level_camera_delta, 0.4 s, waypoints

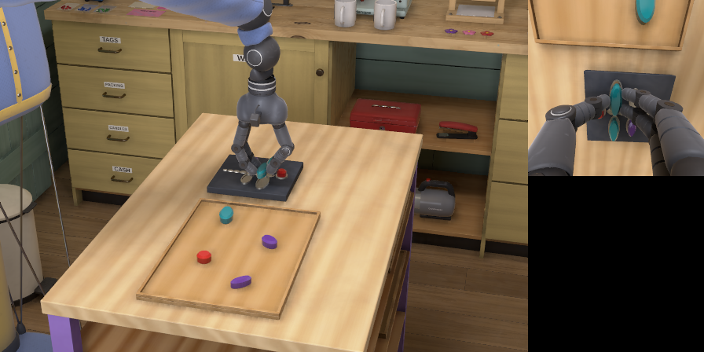R -13 865 1765, -1 100 1, -97 -1 26, 16, tips 0 -21 176, 15 18 178, -15 18 178. Base. Camera 930, 0 45 89, 100 1 0

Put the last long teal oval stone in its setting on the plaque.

R499514502499498501485t500508498i500494498m500494498 B500500500
